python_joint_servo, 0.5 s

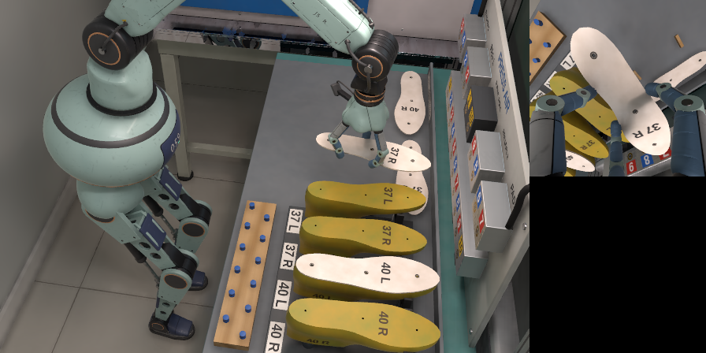R joints 12 32 87 2 55 -32, 535 -117 201, 0 0 -100, 95 31 0, 73, tips 0 -42 147, 44 26 147, -37 18 146. Torso joints 287. Base. Camera 484 -1076 1137, -11 67 -74, 99 17 0
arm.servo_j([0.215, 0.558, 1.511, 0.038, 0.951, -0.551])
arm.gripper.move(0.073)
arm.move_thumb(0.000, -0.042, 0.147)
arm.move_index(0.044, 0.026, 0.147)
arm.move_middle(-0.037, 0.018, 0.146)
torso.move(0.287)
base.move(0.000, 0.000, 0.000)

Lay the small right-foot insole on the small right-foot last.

arm.servo_j([0.380, 0.635, 1.377, 0.052, 1.009, -0.875])
arm.gripper.move(0.059)
arm.move_thumb(0.000, -0.040, 0.146)
arm.move_index(0.035, 0.020, 0.146)
arm.move_middle(-0.034, 0.020, 0.146)
